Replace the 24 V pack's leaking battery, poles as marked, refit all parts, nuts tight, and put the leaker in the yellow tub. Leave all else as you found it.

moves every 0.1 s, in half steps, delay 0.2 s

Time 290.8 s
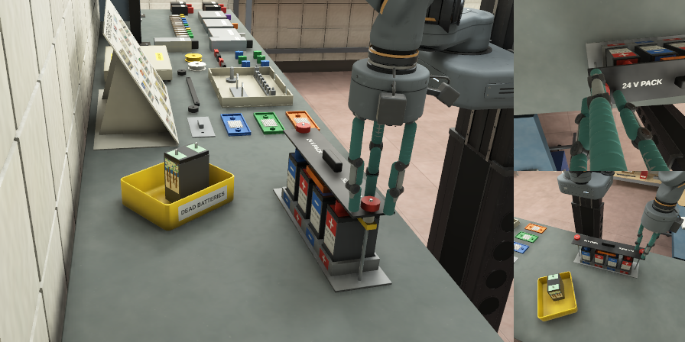C526 R547602436499600500410499543041e567512490

R500500500501396498500
R500500500500398500500
R500500500498400499500
R500500500500398500500
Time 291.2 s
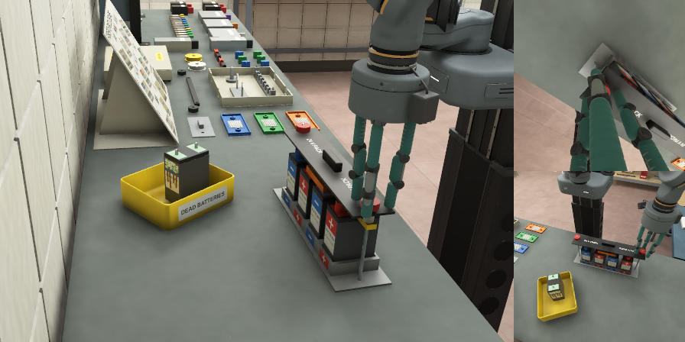C526 R547602436499600500405499468041e566513490

R499500502500402500500
R500500500500422500500
R500500500500442500500
R500500500500470500500
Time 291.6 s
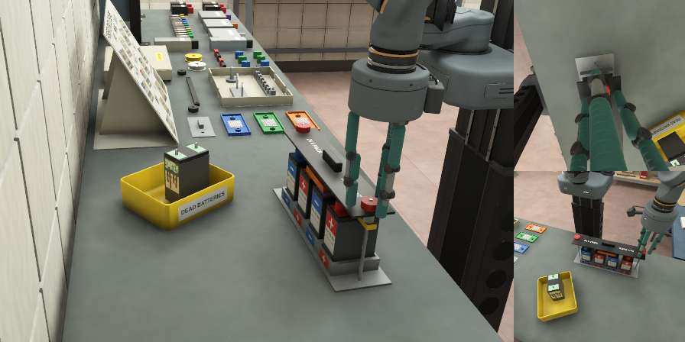C526 R547601436499600500448499414041e566513491

R500500500500490500500
hold
R500500500500500500478
hold
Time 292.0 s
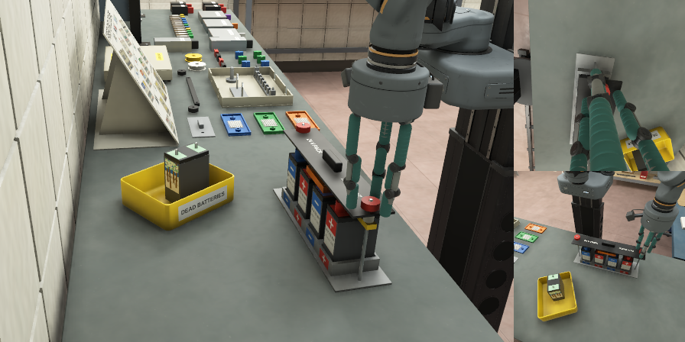C526 R547601436499600500461499408041e566513491

hold
hold
hold
hold
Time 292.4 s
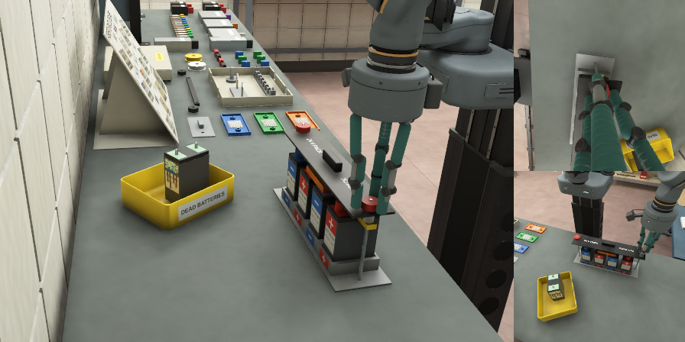C526 R547601436499600500461499408026e566513491

hold
R501500498501500498493
R501500498501500498504
hold
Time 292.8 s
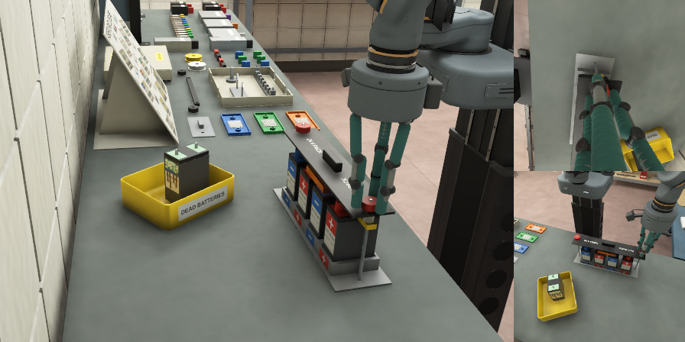C526 R547601436500600500461500408025e566514491

hold
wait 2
R501500498500524500500
R501500498500550500500
R501500498500576500500
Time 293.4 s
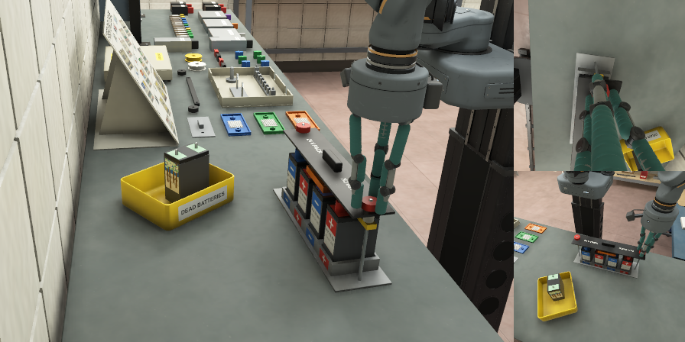C526 R547601436500600500455500411025e566514490

R501500498500596500500
R501500498500606500500
R501500498500608500500
R501500498500608500500
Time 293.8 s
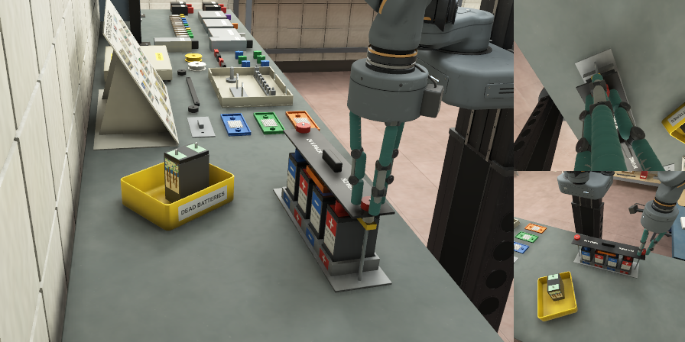C526 R547601436500600500409500458025e566513490

R501500498500608500500
R501500498500606500500
R501500498502606501500
R501500498502608501500
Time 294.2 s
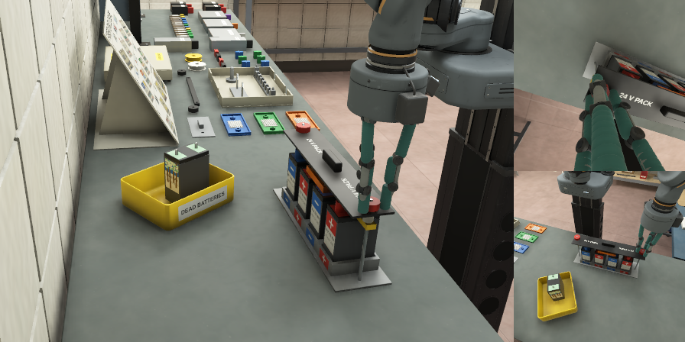C526 R547602436500600500407500536025e567512490

R500500500500610500500
R500500500500608500500
R500500500500608500500
R500500500500608500500
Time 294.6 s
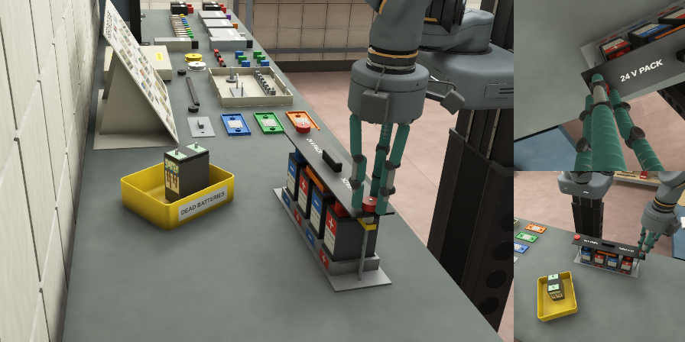C526 R547602436500600500461500592025e568512489

R500500500500610500500
R500500500500608500500
R500500500500610500500
R502500501500610500500
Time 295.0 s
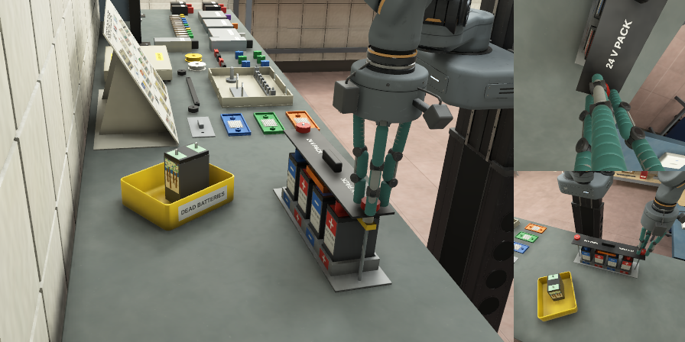C526 R547602436500600500539500592025e568511489

R502500501500610500500
R502500501501612498500
R501498498501608498500
R501498498502608501500
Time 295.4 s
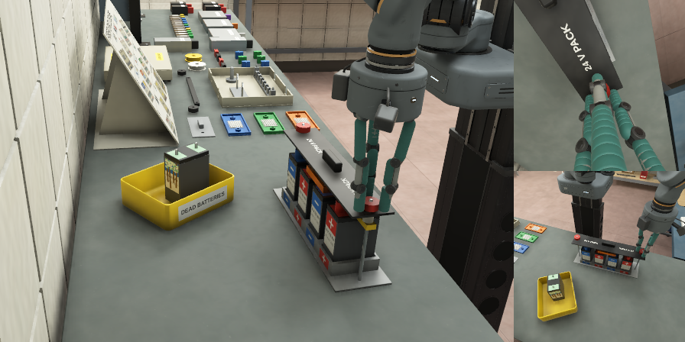C526 R547602437500600499594500535026e570510488

R500500500502606501500
R502500501500588500500
R502498501500566500500
R503498500500538500500
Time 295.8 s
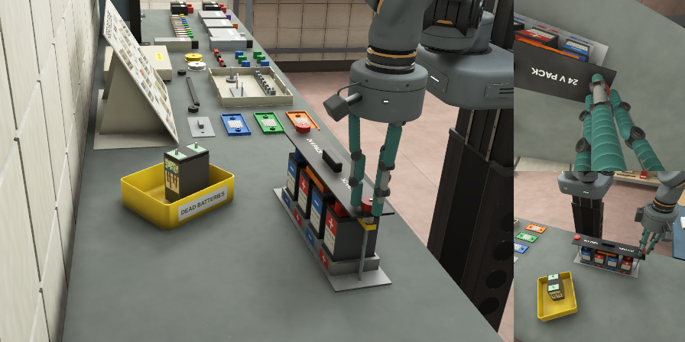C526 R547602436500600500593500464025e571510487

hold
hold
R501476498
R501450498500502500540
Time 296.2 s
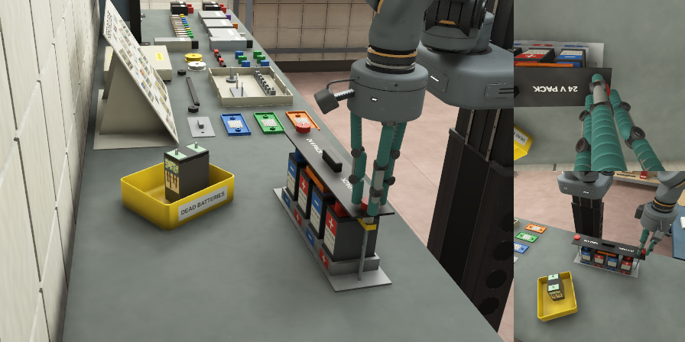C526 R547602436500600500587500450025e571510487

R501412498497502500540
R504388498497502500540
R502420504501500498540
R497448498501500498540
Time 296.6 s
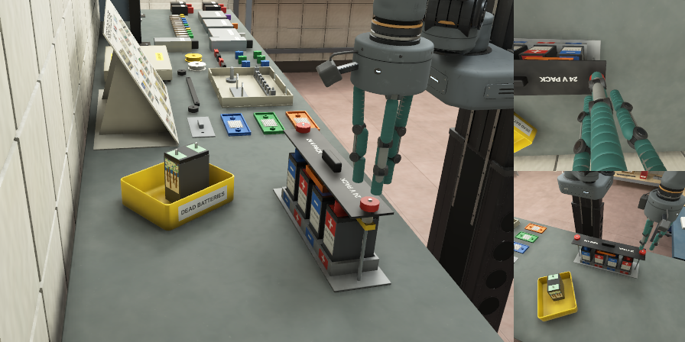C526 R548586437499600499586500449039e573507489

R496474499501500498540
R502490501500500500540
R503500502500500500535
R500502500
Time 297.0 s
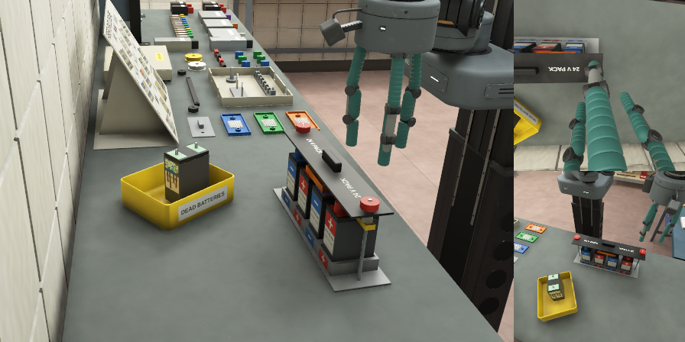C526 R547579436500600499586500449074e572506490

R497502500
hold
hold
hold
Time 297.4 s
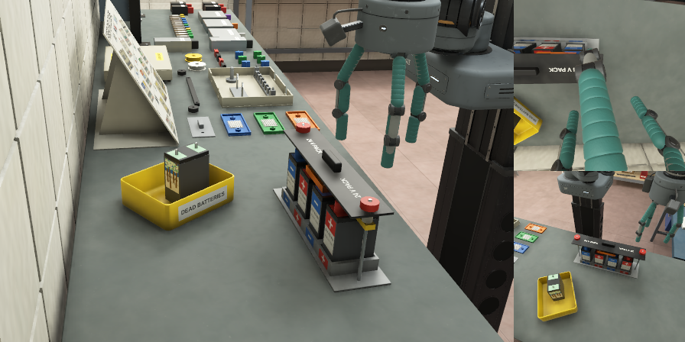C526 R547579436500600499586499449100e572506490

hold
hold
hold
hold
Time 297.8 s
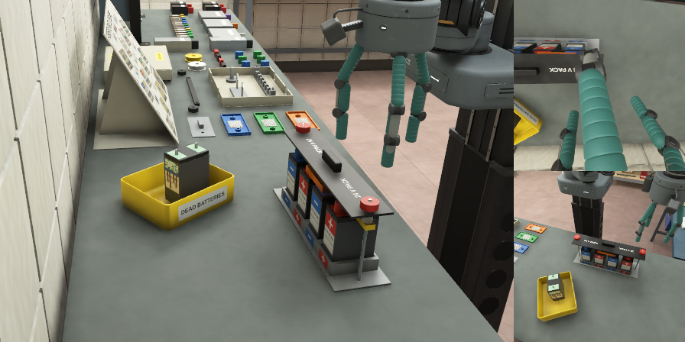C526 R547579436500600499586499449100e572506490

hold
hold
hold
hold
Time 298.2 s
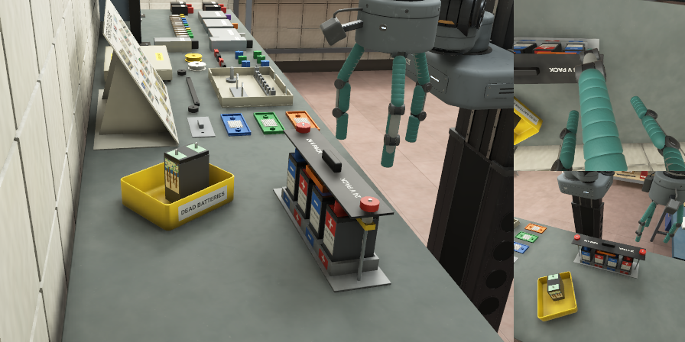C526 R547579436500600499586499449100e572506490

done
